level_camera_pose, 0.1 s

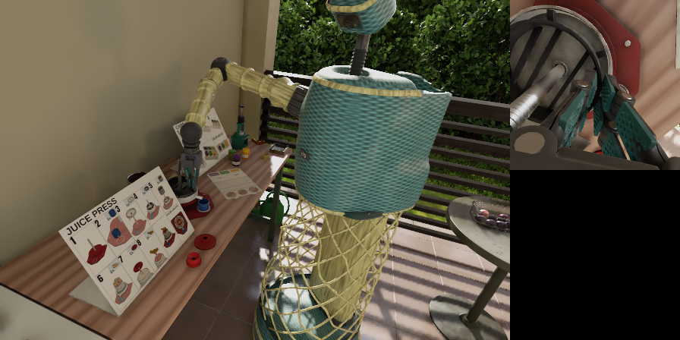R -223 662 1099, 0 100 -1, 100 0 -2, 9. Base. Camera 774, 4 47 88, 100 -8 0
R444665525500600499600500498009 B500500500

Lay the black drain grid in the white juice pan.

R444669525500600499600500499000
